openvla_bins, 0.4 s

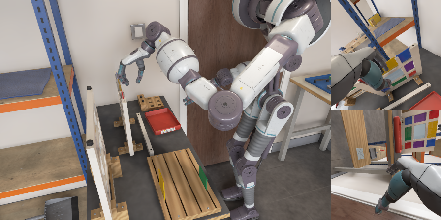R 190 -75 1615, -42 30 86, -78 37 -51, 119, tips 21 -14 152, 30 130 154, 6 130 154. L -156 -141 1147, -3 83 55, 98 -8 18, 31, tips 22 -32 153, 30 -84 155, 6 -84 154. Base. Camera 774, -4 -85 -53

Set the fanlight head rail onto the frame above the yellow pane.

128 128 128 128 128 128 255 128 128 128 128 128 128 128 128 128 155 182 164 126 127 120 66 128 128 128 128 128 128 128 128 128 128 128 128
